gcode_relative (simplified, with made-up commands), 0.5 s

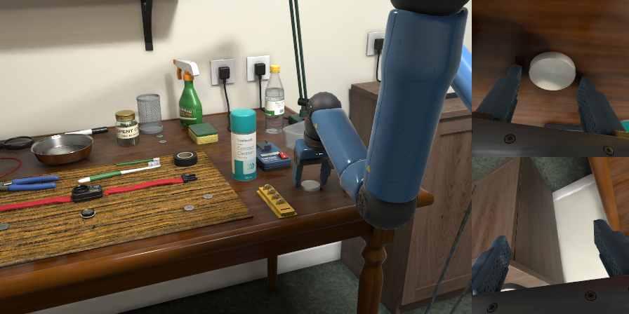R 604 -109 163, 43 -8 -90, 17 98 0, 94. L 507 216 20, 31 0 -95, 0 100 0, 64. Camera -508 591 533, 91 -16 -39, -19 -98 -3

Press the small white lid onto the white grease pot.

T2 G91 G1 X0.8 Y-0.2 Z-2.5 A0.0 B0.0 C-0.5 S43.9
